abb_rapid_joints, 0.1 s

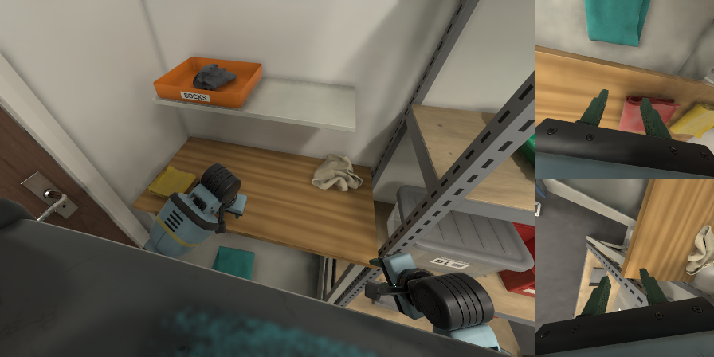R joints 0 17 -15 135 12 -93 83, 339 -198 895, 47 14 -87, 73 50 47, 48. L joints 24 18 -23 110 11 -108 26, 424 241 874, 23 15 -96, -4 99 15, 53. Torso joints 519. Base. Head 15 47. Camera 86 21 1443, 66 18 -73, 26 -97 0
T_ROB_R: MoveAbsJ [-0.2,17.1,-14.8,134.7,12.2,-93.2,82.8], vmax, fine, tool0;
T_ROB_R: g_MoveTo 47.9;
T_ROB_L: MoveAbsJ [23.9,18.4,-23.5,109.6,10.7,-108.5,26.3], vmax, fine, tool0;
T_ROB_L: g_MoveTo 52.7;
Set_torso [518.9];
Set_base [0.0,0.0,0.0];
Set_head [15.0,47.1];

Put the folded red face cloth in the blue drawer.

T_ROB_L: MoveAbsJ [27.8,18.2,-22.8,103.6,10.9,-106.4,24.9], vmax, fine, tool0;
